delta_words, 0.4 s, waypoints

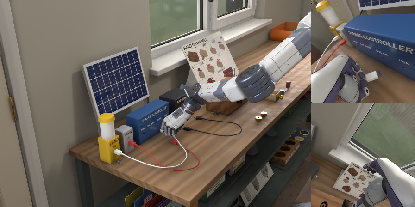R 289 240 1732, 0 100 0, -73 0 68, 96, tips 15 -12 123, 21 106 124, 4 106 125, -13 107 122, -28 104 102. L 33 734 1369, -10 97 22, 90 0 43, 0, tips 17 -36 106, 19 -53 108, 7 -44 64, -10 -43 57, -22 -41 52. Base. Camera 751, -2 39 92, 100 4 0

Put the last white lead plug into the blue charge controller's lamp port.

R right 0t500500500 L left 22 up 6 near 25 ccw 11 open 1t500497498i500503498m500500501r500501501l500500500 B500500500
